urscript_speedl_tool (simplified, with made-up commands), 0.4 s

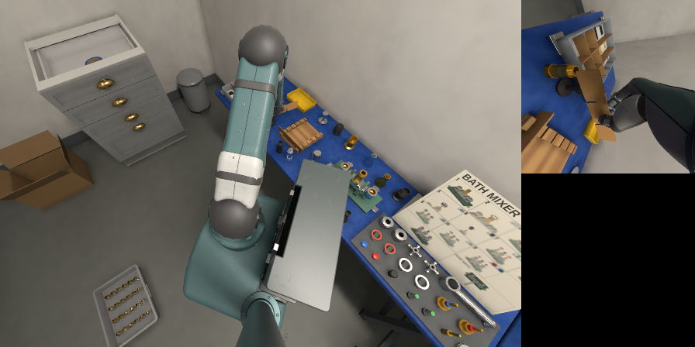R 103 727 746, 57 77 30, -46 -1 89, 0, tips 15 40 123, 21 54 126, 4 55 125. Base. Head -71 62. Camera 856, 0 88 47, 100 0 0

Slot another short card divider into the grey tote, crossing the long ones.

speedl(in_tool([0.038, 0.202, -0.030, -0.18, 0.01, -0.11]), a=5)
rq_move(255)
set_thumb([0.000, 0.000, 0.000])
set_index([0.000, 0.000, 0.000])
set_middle([0.000, 0.000, 0.000])
set_base([0.000, 0.000, 0.000])
set_head([0.00, 0.00])
